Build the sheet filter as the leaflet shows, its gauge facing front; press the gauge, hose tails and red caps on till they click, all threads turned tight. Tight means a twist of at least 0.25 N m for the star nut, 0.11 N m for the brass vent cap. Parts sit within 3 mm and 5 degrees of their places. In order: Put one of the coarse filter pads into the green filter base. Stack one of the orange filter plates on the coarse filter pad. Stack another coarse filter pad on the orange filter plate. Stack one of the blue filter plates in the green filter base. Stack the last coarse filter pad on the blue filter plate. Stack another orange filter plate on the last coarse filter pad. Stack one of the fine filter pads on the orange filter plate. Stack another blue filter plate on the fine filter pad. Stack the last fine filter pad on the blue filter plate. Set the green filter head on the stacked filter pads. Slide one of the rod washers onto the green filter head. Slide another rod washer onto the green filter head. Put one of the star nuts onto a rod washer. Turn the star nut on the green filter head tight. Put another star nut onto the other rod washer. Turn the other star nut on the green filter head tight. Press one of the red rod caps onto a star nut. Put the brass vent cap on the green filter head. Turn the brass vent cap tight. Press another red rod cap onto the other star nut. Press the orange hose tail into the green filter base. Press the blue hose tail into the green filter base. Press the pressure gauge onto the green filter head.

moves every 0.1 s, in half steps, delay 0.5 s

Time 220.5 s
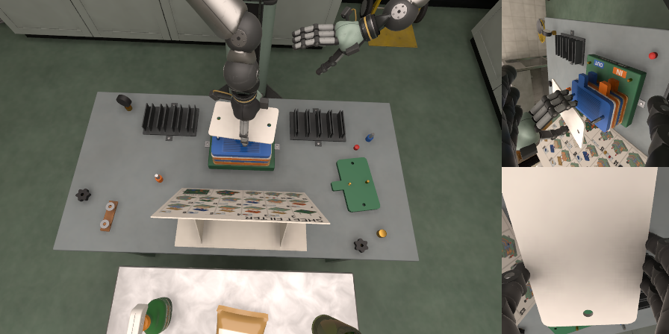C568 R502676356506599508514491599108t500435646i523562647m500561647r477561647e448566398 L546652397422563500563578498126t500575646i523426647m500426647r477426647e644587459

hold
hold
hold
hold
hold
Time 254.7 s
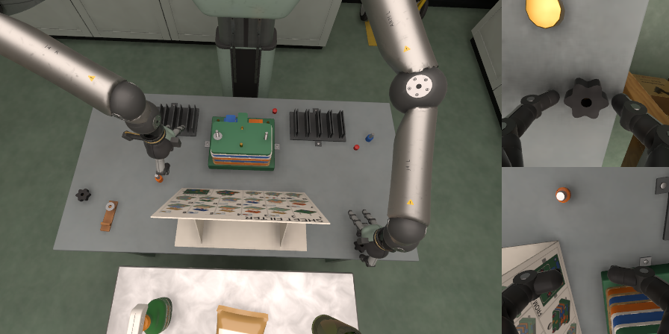C568 R440693333501600501511499599040t500470628i523601631m500528631r477603629e381584355 L593721273500600500502500400052t500536645i523398629m500466647r477399631e586610339

R402536447500528502500
R406536449500528502500
R424530457498524500500
R439522466498518500500
R461512479498512502500
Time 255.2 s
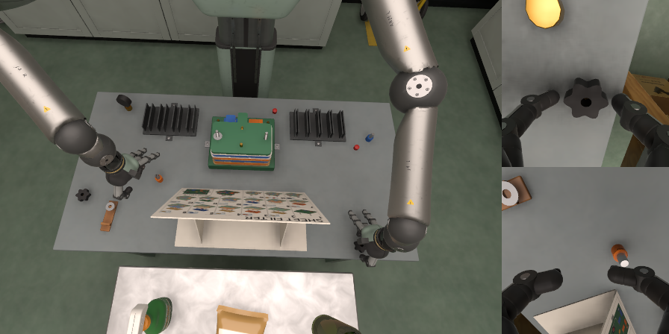C568 R413704317501600501538499592040t500470628i523601631m500528631r477603629e374588363 L593721272500600500502500400052t500536645i523398629m500466647r477399631e586610339

hold
hold
hold
R500498502
hold
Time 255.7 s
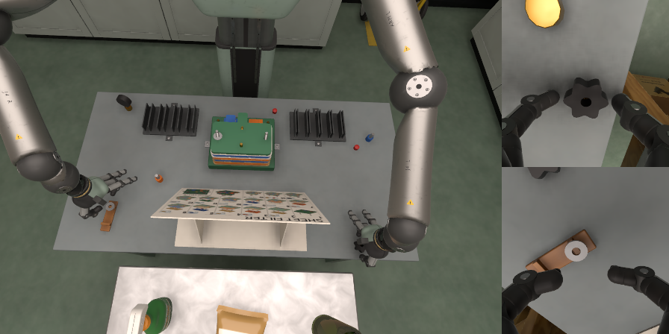C568 R392713305501600501557498582040t500470628i523601631m500528631r477603629e375594362 L593721272500600500502500400052t500536645i523398629m500466647r477399631e586610339

hold
L498498508
hold
hold
hold
